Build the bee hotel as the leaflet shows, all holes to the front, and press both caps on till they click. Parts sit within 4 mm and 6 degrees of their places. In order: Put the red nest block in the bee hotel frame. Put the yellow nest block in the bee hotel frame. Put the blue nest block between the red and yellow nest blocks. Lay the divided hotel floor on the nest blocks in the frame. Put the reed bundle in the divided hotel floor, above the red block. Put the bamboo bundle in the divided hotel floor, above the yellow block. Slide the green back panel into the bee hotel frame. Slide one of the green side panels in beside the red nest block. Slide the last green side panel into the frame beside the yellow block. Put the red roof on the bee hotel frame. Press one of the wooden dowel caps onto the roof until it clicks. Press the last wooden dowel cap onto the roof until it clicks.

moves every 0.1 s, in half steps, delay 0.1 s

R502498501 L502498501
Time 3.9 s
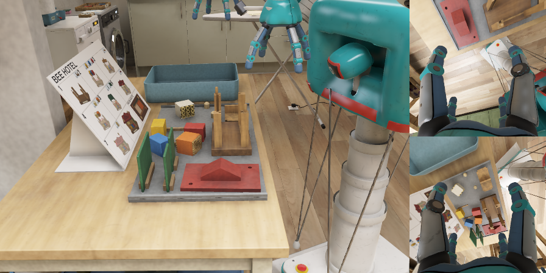C526 R511541540501600500538500407126t500427623i572500623m500572623r428500623e538500605 L541552448500600500462500593126t500573623i573500623m500427623r427500623e588510393

B502500495
B507500482
B514499463
R499498502 L498498504 B520498447
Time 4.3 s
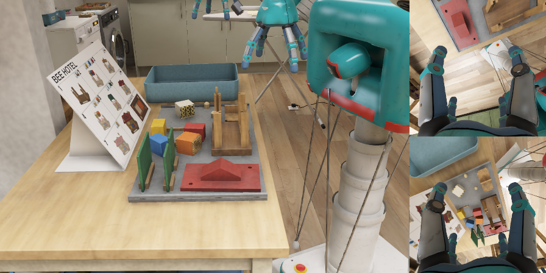C526 R511541542501600500535500406126t500427623i572500623m500572623r428500623e538500606 L538552449500600500465500594126t500573623i573500623m500427623r427500623e585510393

R498500504 B524497439
B526495440
R502496501 B525493449
B521491468
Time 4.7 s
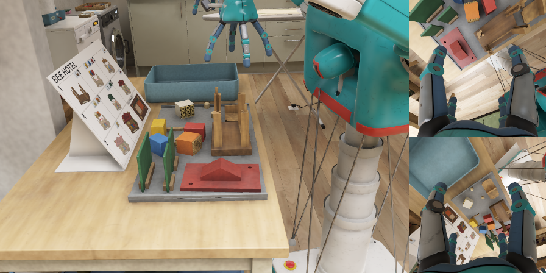C526 R512541562501600500514500401126t500427623i572500623m500572623r428500623e551501618 L518552465500600500486500599126t500573623i573500623m500427623r427500623e554510400

B515489486
R500498496 L502496496 B507488503
R503496497
hold
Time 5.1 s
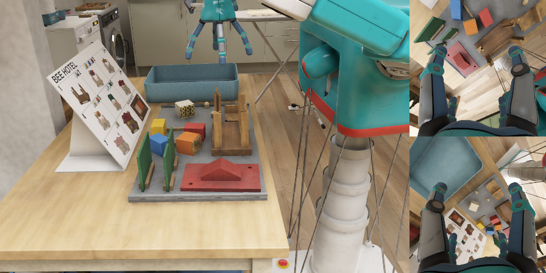C526 R509541566501600500508500400126t500427623i572500623m500572623r428500623e555501621 L510552469500600500491500600126t500573623i573500623m500427623r427500623e538510404

hold
hold
hold
L503498499
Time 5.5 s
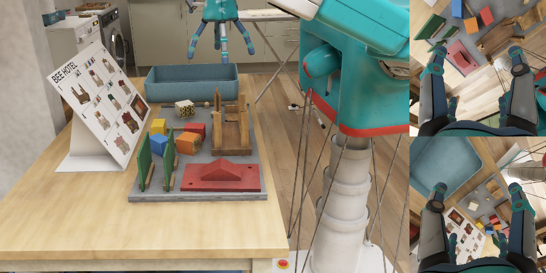C526 R509541566501600500509500400126t500427623i572500623m500572623r428500623e553500620 L511552469500600500491500600126t500573623i573500623m500427623r427500623e540510403

hold
hold
hold
Ri501500500r499500500 B500500500
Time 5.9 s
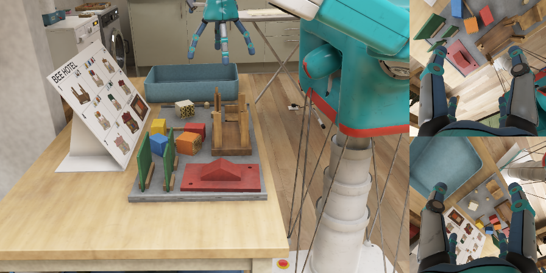C526 R509541566501600500509500400126t500427623i572500623m500572623r428500623e553500620 L511552469500600500491500600126t500573623i573500623m500427623r427500623e540510403

Ri506500498r494500498
Ri512500494r488500494
Ri518500489r482500489
Ri516500489r484500489
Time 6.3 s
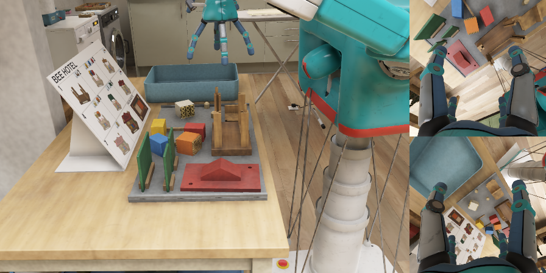C526 R509541566501600500509500400126t500427623i580500620m500572623r420500620e553501620 L511552469500600500491500600126t500573623i573500623m500427623r427500623e540510403

Ri512500491r488500491
Ri507500494r493500494
hold
hold
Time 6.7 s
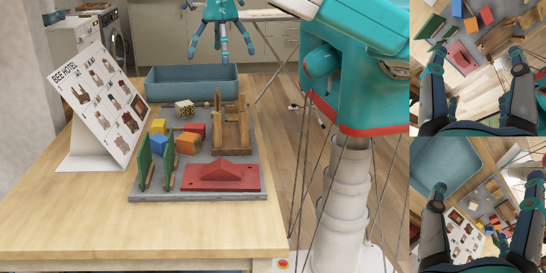C526 R509541566501600500509500400126t500427623i595500610m500572623r405500610e553500620 L511552469500600500491500600126t500573623i573500623m500427623r427500623e540510403

R500504489500494500500t500506500m500494500 L494498489
R496516474501486503500t500512500m500488500 L483498473
R488536445502470505500t500512500m500489500 L461498442
R480556418501456507500t500510499m500490499 L442496415
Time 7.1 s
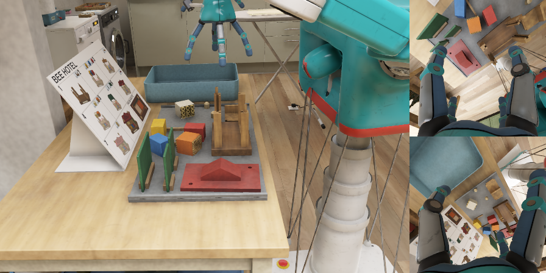C526 R508544562500600501516501401114t500436624i596500609m500564624r404500609e552500619 L508552465500600500491500600126t500573623i573500623m500427623r427500623e540511401

R478568402501446507500t500507500m500490500 L431498397
R476572397501442509500t500505500m500489500 L428498394
R476570397499442508500t500505500m500488500 L430498399499500502500
R478572397499442508500t500506500m500489500e440520427 L436496406
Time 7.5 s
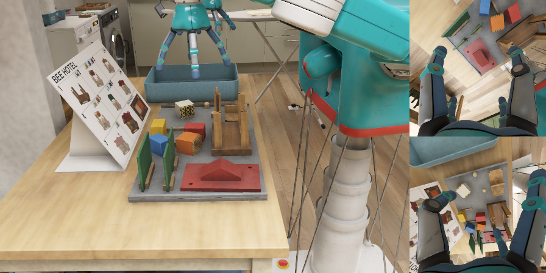C526 R502559541494600500554503416093t500445623i596500609m500552623r404500609e539502608 L493552443500600501491499600126t500573623i573500623m500427623r427500623e543515393

R478572397496444509500t500507500m500496500 L455498431
R478572397496444509500t500508500m500495500 L473498461
R475570399494442508500t500508500 L489496485
R477570399494444508500t500498500m500496499 L499496497
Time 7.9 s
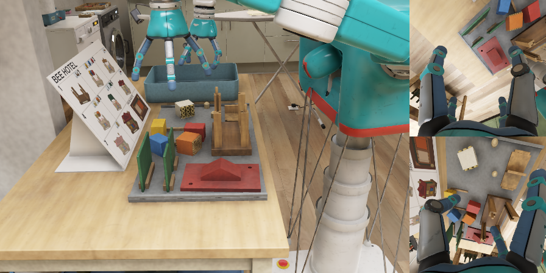C526 R497575519490599495583506445077t500454623i596500609m500544623r404500609e526508591 L484552430500600501491499600126t500573623i573500623m500427623r427500623e543517391

R478576404494446508500t500510499i497500502m500480496r503500502
R480580413495452507500t500503500i501500500m500496500r499500500
R486592440496466505500t500515498i498500502m500485497r502500502
R494596467497482503500t500499500i502500499m500509501r498500499
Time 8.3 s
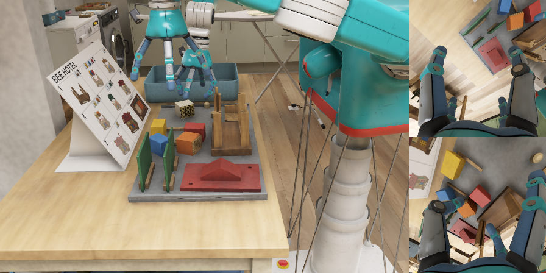C526 R492592499489599487597509479059t500460623i595500609m500533622r405500609e518521575 L484552430499600500491500600126t500573623i573500623m500427623r427500623e543517391

R498572488497492501500m500509501
R501536498
R501512503
hold
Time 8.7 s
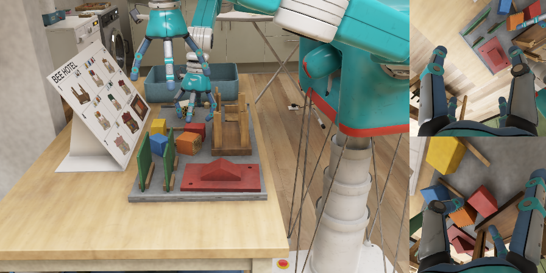C526 R491606497489598485598509485067t500460623i597500608m500540623r403500608e515531571 L484552430499600500491500600126t500573623i573500623m500427623r427500623e543517391

hold
hold
hold
hold
hold
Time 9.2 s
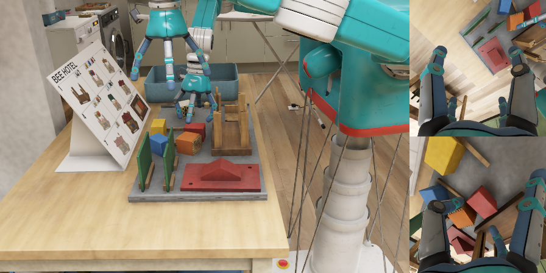C526 R491606497489598485598509485068t500459623i597500608m500541623r403500608e515531571 L484552430499600500491500600126t500573623i573500623m500427623r427500623e543517391

R503494499 L504494500
hold
R502494501
R502496501
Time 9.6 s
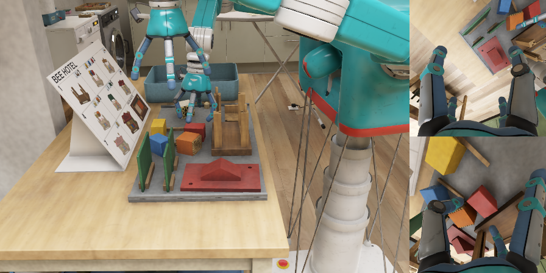C526 R491606497489598485598509485068t500459623i597500608m500541623r403500608e515531571 L484552430499600500491500600126t500573623i573500623m500427623r427500623e543517391

hold
R502500501
R501512503501500503500
R500526504e499506493
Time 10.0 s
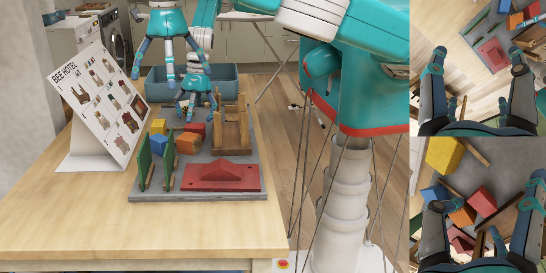C526 R491606497488598485598509485068t500459623i597500608m500541623r403500608e515531571 L484552430499600500491500600126t500573623i573500623m500427623r427500623e543517391

R501536503
R500538500499502502500
R502526501
R502510501500500500500
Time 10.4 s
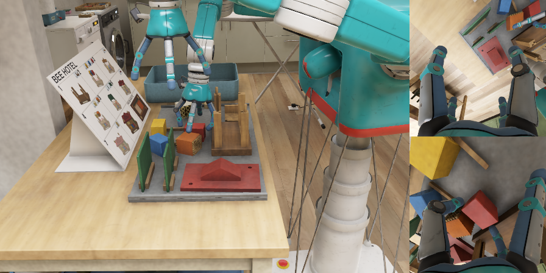C526 R491614497487598486598510484068t500459623i597500608m500541623r403500608e515533570 L484552430499600500491500600126t500573623i573500623m500427623r427500623e543517391

hold
hold
hold
Rt500505500m500495500
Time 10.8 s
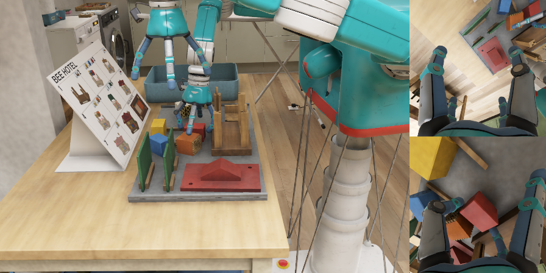C526 R491615497488598486598510484068t500459623i597500608m500541623r403500608e514534569 L484552430499600500491500600126t500573623i573500623m500427623r427500623e543517391

hold
Rt500505500m500495500
Rt500505500m500495500
Rt500505500m500495500
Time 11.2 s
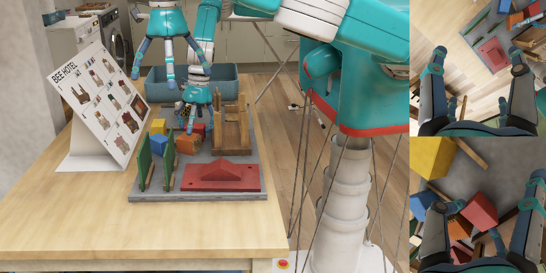C526 R491615497487598486598510484059t500464623i597500608m500536623r403500608e514534569 L484552430499600500491500600126t500573623i573500623m500427623r427500623e543517391

Rt500502500m500495500
Rt500503499m500494499
Rt500510497i497500502m500485496r503500502
Rt500517495i494500505m500477492r506500505
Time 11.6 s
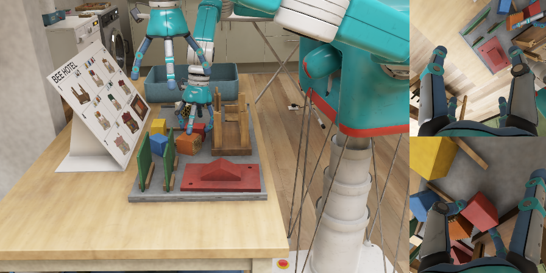C526 R491615497487598486598510484055t500466623i596500608m500534623r404500608e514534569 L484552430499600500491500600126t500573623i573500623m500427623r427500623e543517391

Rt500517494m500477491
R502492501t500518494i495500504m500475491r505500504
R502484501i495500504r505500504
R502462501i495500504r505500504
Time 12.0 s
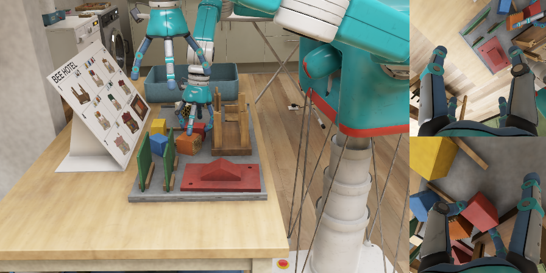C526 R491614497488598486598510484053t500467623i590500614m500533623r410500614e515534569 L484552430499600500491500600126t500573623i573500623m500427623r427500623e543517391

R503438499i494500504r506500504
R503418499 L502496501
R503410499
R502408501i497500502r503500502
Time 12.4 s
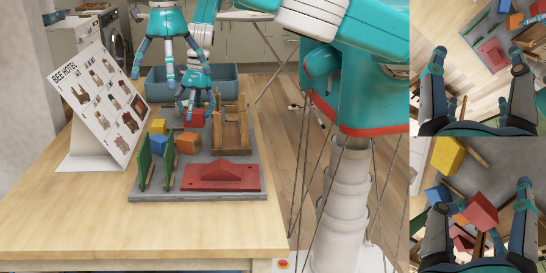C526 R491601497487598486598510484053t500468623i584500618m500533623r416500618e516528571 L484552430499600500491500600126t500573623i573500623m500427623r427500623e543517391

R506408500i496500502r504500502
R525416502500498500500
R558432503500492500500
R587454504500488500500i498500501r502500501
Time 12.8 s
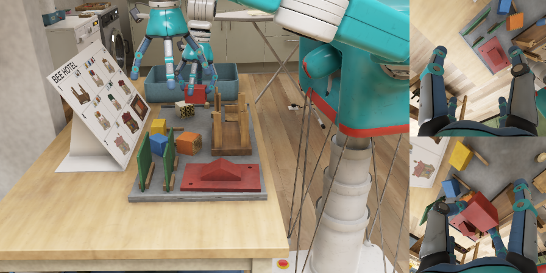C526 R495583497488598485598510486053t500467623i580500620m500533623r420500620e518519573 L484552430499600500491500600126t500573623i573500623m500427623r427500623e543517391

R609480505500484500500t500517494i497500501r503500501
R601510503500486500500e510478507
R568540503500490500500e500500496
R536562502i498500501r502500501
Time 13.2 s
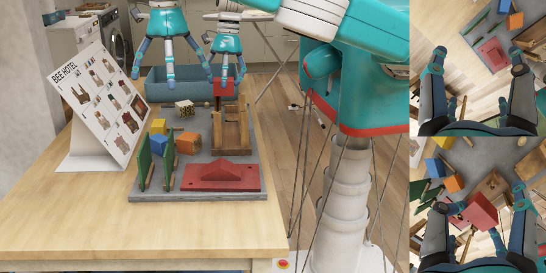C526 R515581498488598484599511495053t500467623i577500621m500533623r423500621e521512577 L484552430499600500491500600126t500573623i573500623m500427623r427500623e543517391

R513572501501498498500
R502562501
R502538501
R502516501
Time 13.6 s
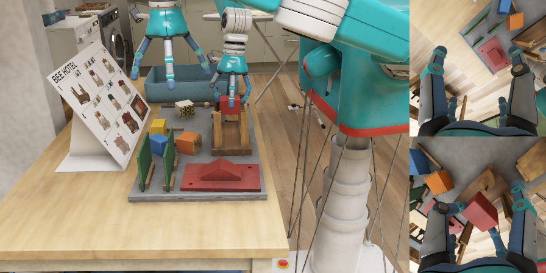C526 R517595498490598484599510497053t500467623i575500622m500533623r425500622e519518575 L484552430499600500491500600126t500573623i573500623m500427623r427500623e543517391

hold
hold
R503496499
hold
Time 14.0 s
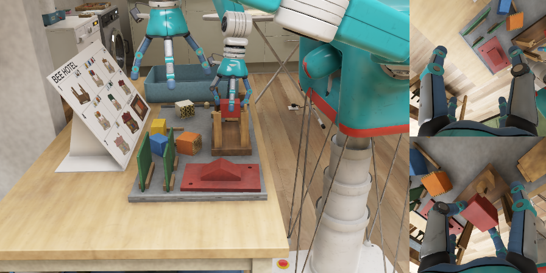C526 R517597498489598484599510497053t500467623i575500622m500533623r425500622e518519574 L484552430499600500491500600126t500573623i573500623m500427623r427500623e543517391

hold
hold
R501506503
R500516504
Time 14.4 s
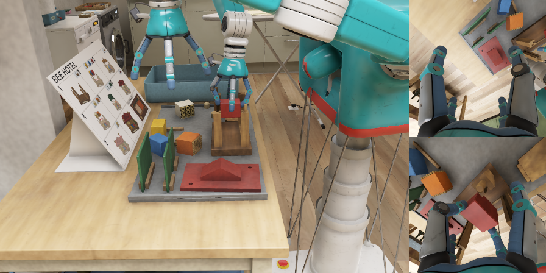C526 R517597498489598484599510497053t500467623i575500622m500533623r425500622e518519574 L484552430499600500491500600126t500573623i573500623m500427623r427500623e543517391

R501532509501500498500
R500542511
R500542511501502498500
R501530509
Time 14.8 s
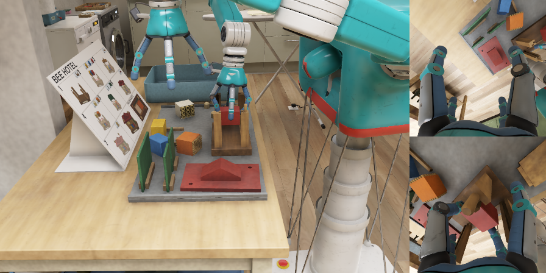C526 R517605500490598485600509497053t500467623i575500622m500533623r425500622e517523574 L484552430499600500491500600126t500573623i573500623m500427623r427500623e543517391

R501518507
R502510505
hold
hold
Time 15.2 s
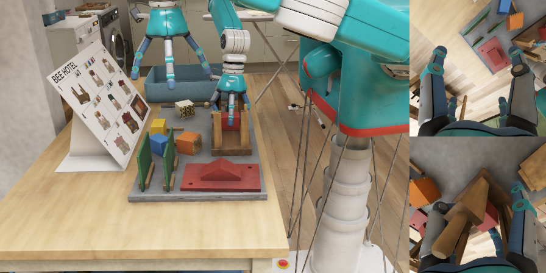C526 R517609501491598485600509496053t500467623i575500622m500533623r425500622e516527575 L484552430499600500491500600126t500573623i573500623m500427623r427500623e543517391

hold
Rt500509498m500487497
R502494501t500499500m500499500
Rt500498500m500501500
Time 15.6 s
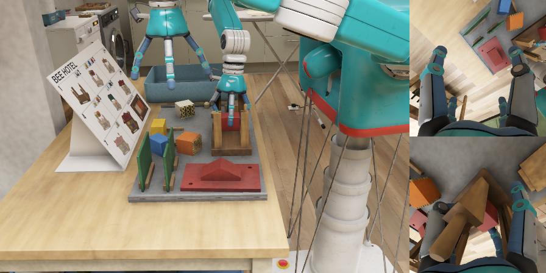C526 R517609501491598485600509496054t500467623i575500622m500534623r425500622e516527575 L484552430499600500491500600126t500573623i573500623m500427623r427500623e543517391

R502492501t500498500m500502500
R502482501t500497500m500503500
R502470501t500494500i506500497m500506500r494500497
R503468499t500495500i512500494r488500494e506478500
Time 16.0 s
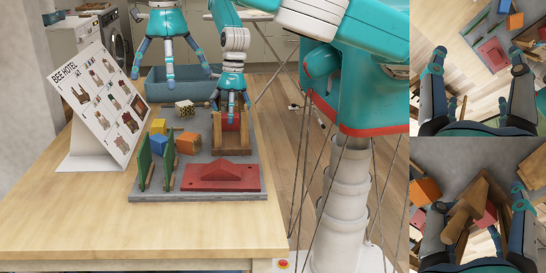C526 R517607501491598485600509496060t500463623i575500622m500537623r425500622e516526575 L484552430499600500491500600126t500573623i573500623m500427623r427500623e543517391

R503474499i512500493r488500493
R502484501i511500493r489500493
Ri508500494r492500494
Ri509500493r492500493
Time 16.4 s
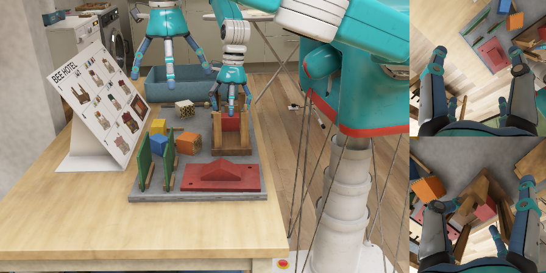C526 R517602501491598485600509496068t500459623i589500615m500541623r411500615e517522576 L484552430499600500491500600126t500573623i573500623m500427623r427500623e543517391

Rr494500495
hold
Rt500495501i498500501m500505501r501500501
Rt500485502i490500507m500515502r510500507
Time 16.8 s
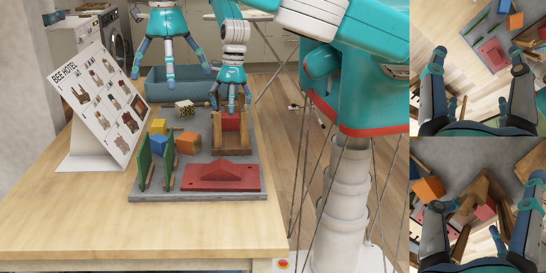C526 R517602501491598485600509496069t500459623i596500609m500541623r404500609e518522576 L484552430499600500491500600126t500573623i573500623m500427623r427500623e543517391

Rt500476502i483500511m500525501r518500512
Rt500473499i481500511m500526499r519500512
Rr514500508
Rm500509498
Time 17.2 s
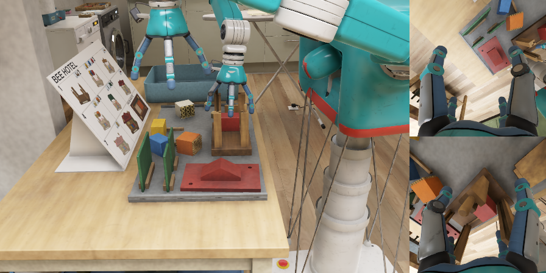C526 R517602501491598485600509496122t500432625i578500620m500567625r421500621e518522576 L484552430499600500491500600126t500573623i573500623m500427623r427500623e543517391

hold
Rt500500499
R502496501t500505499i495500500m500496499r505500500
R502488501t500512500i487500501m500488500r513500500
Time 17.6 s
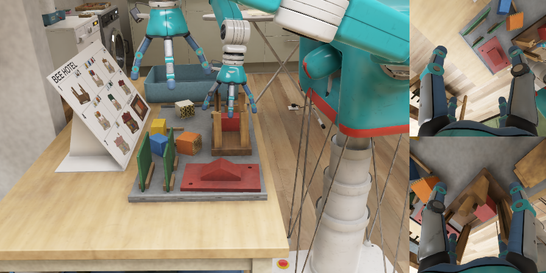C526 R517602501491598485600509496126t500427623i573500623m500572624r427500623e518522576 L484552430499600500491500600126t500573623i573500623m500427623r427500623e543517391

R503474499t500512500i488500500
R503448499t500510500i489500499m500489499r510500499
R500424500500498500500t500506500i490500500m500490500r510500500
R491414501503492499500t500505500i489500500m500489500r511500500
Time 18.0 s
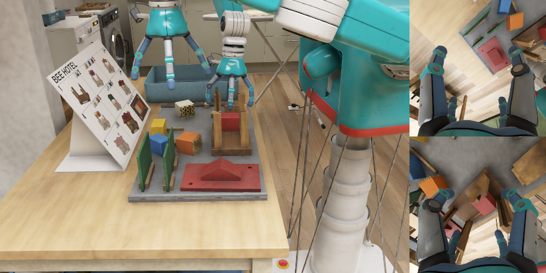C526 R517595501491598485600509496103t500441623i558500623m500558623r441500623e519519577 L484552430499600500491500600126t500573623i573500623m500427623r427500623e543517391

R478418501503482497500t500505500i488500500m500488500r512500500
R451440503508458497500t500506500i489500500m500489500r511500500
R423464507512434497500t500507500i495500500m500496500r505500500
R408486507515422495500t500508500i495500500m500495500r505500500
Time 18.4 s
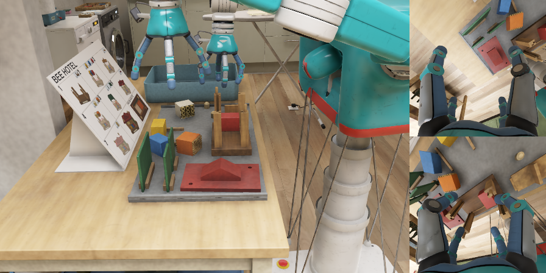C526 R509580502496599487598507519084t500448623i545500623m500545623r454500623e521514579 L484551430499600500491500600126t500573623i573500623m500427623r427500623e543517391

R402494506516416498500t500509500r504500500
R402498506517414501500t500499500i496500500m500496500
R401496508516414504500t500505499i487500498m500487498r514500498
R401496508515414506500t500502500i497500500m500497500r503500500
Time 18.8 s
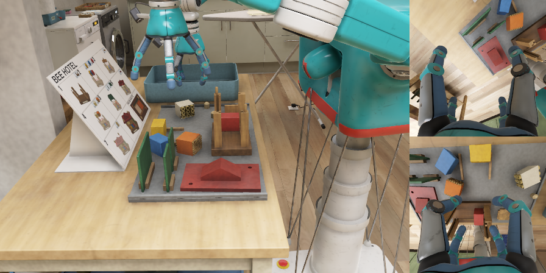C526 R488579504503600499569499572074t500454623i541500623m500541623r458500623e517522571 L484552430499600500491500600126t500573623i573500623m500427623r427500623e543517391

R403500509514414508500t500510499i490500498m500490498r510500498
R413514507511422509500t500502500i506500500m500506500r494500500
R424532505509434510500
R450562505505456509500i507500501m500507501r493500501
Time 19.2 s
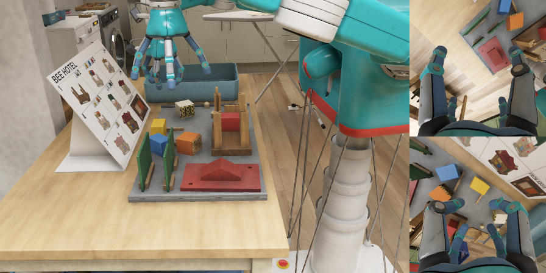C526 R468582506496600507518493598062t500461623i536500622m500536622r464500622e516527559 L484552430499600500491500600126t500573623i573500623m500427623r427500623e543517391

R477588503502478505500
R493596501501492503500
R500588500
R503558499
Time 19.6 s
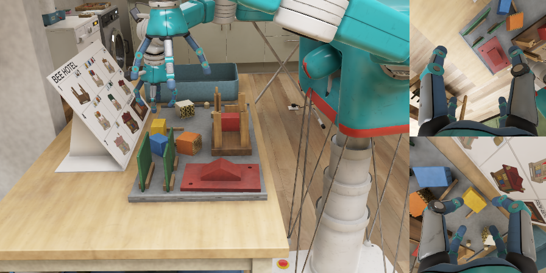C526 R463600506492599509503491600069t500459623i541500623m500541623r459500623e515537555 L484552430499600500491500600126t500573623i573500623m500427623r427500623e543517391

R502528501
R502508501
hold
hold
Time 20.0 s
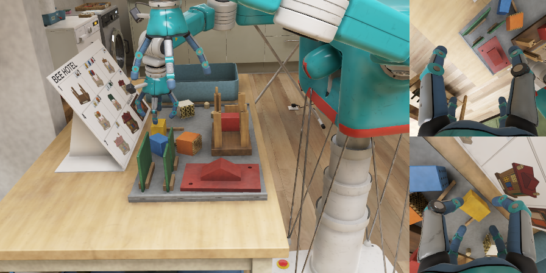C526 R463607506492599509503492600069t500459623i541500623m500541623r459500623e515542555 L484552430499600500491500600126t500573623i573500623m500427623r427500623e543517391

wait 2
R503510499
R503526497499498502500
R503538499
R500536500
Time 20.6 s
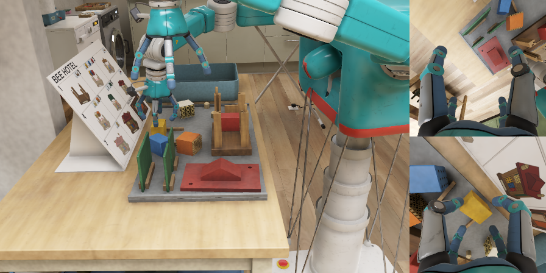C526 R463610506492599508502492600069t500459623i541500623m500541623r459500623e515544555 L484552430499600500491500600126t500573623i573500623m500427623r427500623e543517391

R502522501
hold
hold
hold
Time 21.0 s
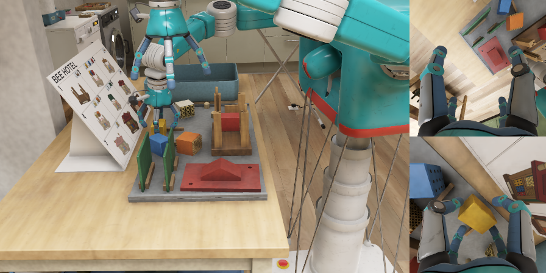C526 R463615506491599508502492600069t500459623i541500623m500541623r459500623e515547555 L484552430499600500491500600126t500573623i573500623m500427623r427500623e543517391

Rt500505500i495500500m500495500r505500500
hold
Rt500505500i495500500m500495500r505500500
Rt500505500i495500500m500495500r505500500
Rt500505500i495500500m500495500r505500500
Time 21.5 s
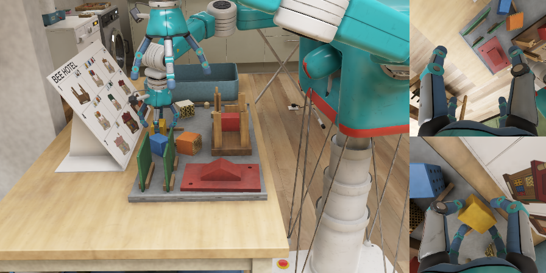C526 R463615506491599508502492600060t500464623i537500623m500537623r463500623e515547555 L484552430499600500491500600126t500573623i573500623m500427623r427500623e543517391

Rt500505500i495500500m500495500r505500500
Rt500499500i495500500m500499500r505500500
Rt500499500i495500500r505500500
Ri495500500r505500500
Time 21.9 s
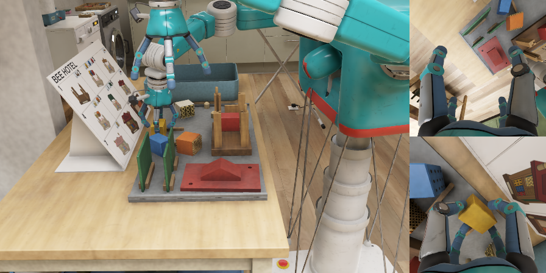C526 R463615506491599508502492600056t500466624i532500623m500535624r468500623e515547555 L484552430499600500491500600126t500573623i573500623m500427623r427500623e543517391

Ri495500500r505500500
Ri495500500r505500500
Ri495500500r505500500
Ri495500500r505500500
